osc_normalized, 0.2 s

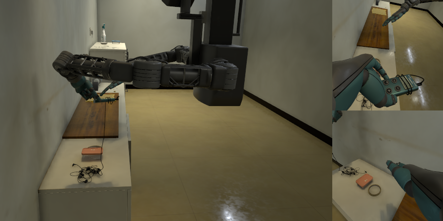R 453 -384 278, -13 42 -90, 96 29 0, 29, tips 55 104 74, 27 144 96, 4 154 102, -18 145 97. L 547 77 375, -66 10 -75, -21 93 31, 25, tips 16 -20 125, 16 -74 125, 6 -45 62, -10 -43 55. Base. Camera 452 1412 715, -15 -95 -28, -99 15 4

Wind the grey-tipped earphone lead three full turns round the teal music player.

[0.000, 0.000, 0.000, 0.000, 0.000, 0.000, 0.39, 0.000, 0.000, 0.000, 0.000, 0.000, 0.000, 0.000, 0.000, 0.000, 0.000, 0.000, 0.000, 0.081, -0.004, -0.030, -0.069, -0.046, 0.544, 0.80, 0.000, 0.000, 0.000, 0.000, 0.000, 0.000, 0.000, 0.000, 0.000, 0.000, 0.000, 0.000, 0.000, 0.000, 0.000]
